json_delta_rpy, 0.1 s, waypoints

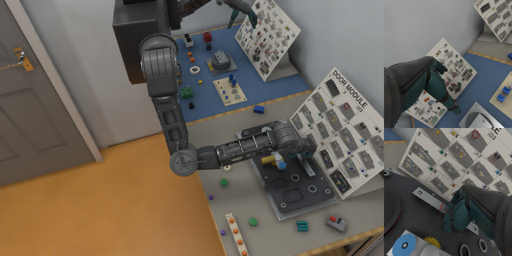R 525 -381 51, -1 1 -100, 98 20 0, 10, tips 18 29 107, 18 63 108, 6 45 63, -10 42 56. L 417 252 254, 0 -1 -100, -98 20 0, 96, tips 15 12 123, 21 -106 124, 4 -106 125, -13 -107 122. Base. Camera 109 -1035 1097, 1 64 -77, 99 -10 -8

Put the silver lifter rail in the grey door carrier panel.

{"right": {"position": {"x": 0.1, "y": -0.1, "z": -5.0}, "rotation": {"roll": -0.2, "pitch": -0.3, "yaw": -0.5}, "grip": 0.00, "thumb": {"thumb_x": 0.6, "thumb_y": 11.2, "thumb_z": -5.1}, "index": {"index_x": 2.3, "index_y": -12.0, "index_z": -6.0}, "middle": {"middle_x": 0.0, "middle_y": 0.1, "middle_z": 0.0}, "ring": {"ring_x": 0.0, "ring_y": 0.0, "ring_z": -0.1}}, "left": {"position": {"x": 0.1, "y": 0.0, "z": 0.0}, "rotation": {"roll": 0.2, "pitch": 0.0, "yaw": 0.8}}, "base": {"forward": -0.5, "left": -0.1, "turn_left": 0.0}}
